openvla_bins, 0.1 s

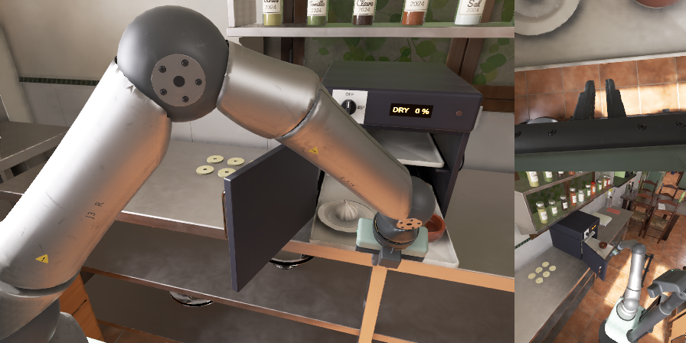R 248 176 643, 15 59 79, 96 11 -27, 13. Base. Camera 570, -2 -89 -46

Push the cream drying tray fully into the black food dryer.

128 130 129 128 128 128 27 128 128 128
